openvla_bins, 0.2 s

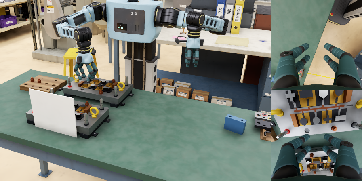R -254 -69 1448, 0 91 42, 89 18 -41, 36, tips 19 -25 131, 19 26 131, -19 24 131, -19 -24 131. L 279 -139 1420, -1 90 44, 7 -44 90, 38, tips 19 27 131, 19 -27 131, -19 -27 131, -19 28 131. Base. Camera 717, 1 -90 -44

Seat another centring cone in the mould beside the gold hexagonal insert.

90 119 145 128 138 134 80 128 128 128 128 128 128 128 129 128 128 128 128 128 128 128 128 128 128 88 128 128 128 128 128 128 128 128 128 128 128 128 128 128 128
